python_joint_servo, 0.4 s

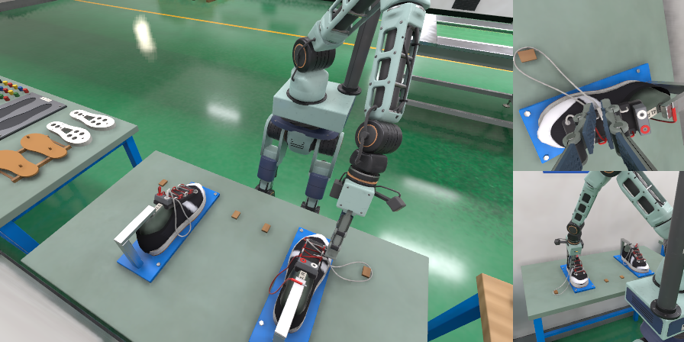R joints -51 37 -22 111 -14 12 -40, 537 250 138, 45 -1 -89, 89 -1 45, 12. Torso joints 432. Base. Camera 892 206 698, -64 -30 -71, -44 90 2
arm.servo_j([-0.889, 0.648, -0.377, 1.944, -0.245, 0.210, -0.698])
arm.gripper.move(0.012)
torso.move(0.432)
base.move(0.000, 0.000, 0.000)

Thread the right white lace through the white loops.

arm.servo_j([-0.892, 0.653, -0.375, 1.936, -0.244, 0.213, -0.694])
